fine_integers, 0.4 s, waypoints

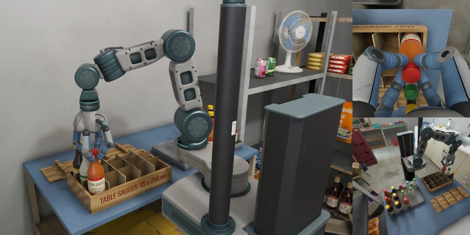R 367 306 189, 1 0 -100, 70 72 1, 19, tips 0 -19 155, 19 0 155, 0 19 155, -19 0 155. Base. Camera -469 641 613, 73 -60 -32, -63 -78 1
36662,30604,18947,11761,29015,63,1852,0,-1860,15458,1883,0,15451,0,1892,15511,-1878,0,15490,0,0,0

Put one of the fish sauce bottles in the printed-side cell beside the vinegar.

36688,30633,17018,11764,29020,128,1963,0,-2086,15472,2110,0,15459,0,2116,15520,-2104,0,15496,5,2,0
